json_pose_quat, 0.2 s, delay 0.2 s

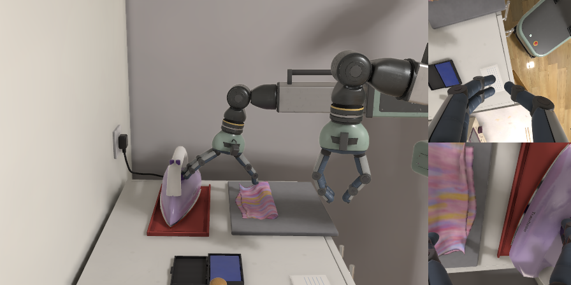R 606 -531 64, 18 -6 -98, 96 -22 19, 126, tips 0 -101 126, 12 100 130, -12 103 128. L 569 -102 185, 0 0 -100, -74 68 0, 14, tips 0 17 146, 12 -15 146, -12 -15 146. Camera 1174 554 539, -43 -86 -28, -89 45 1
{"right": {"position": [0.606, -0.531, 0.064], "rotation": [0.081, 0.780, 0.618, 0.054], "gripper": 0.126, "thumb": [0.000, -0.101, 0.126], "index": [0.012, 0.100, 0.130], "middle": [-0.012, 0.103, 0.128]}, "left": {"position": [0.569, -0.102, 0.185], "rotation": [0.000, 0.403, -0.915, 0.002], "gripper": 0.014, "thumb": [0.000, 0.017, 0.146], "index": [0.012, -0.015, 0.146], "middle": [-0.012, -0.015, 0.146]}}

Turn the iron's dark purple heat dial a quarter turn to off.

{"right": {"position": [0.604, -0.578, 0.052], "rotation": [0.042, 0.643, 0.763, 0.048], "thumb": [0.000, -0.102, 0.125], "index": [0.012, 0.102, 0.128], "middle": [-0.012, 0.093, 0.134]}, "left": {"position": [0.570, -0.102, 0.185], "rotation": [0.001, 0.403, -0.915, 0.001], "gripper": 0.015, "index": [0.012, -0.014, 0.146], "middle": [-0.012, -0.016, 0.147]}}
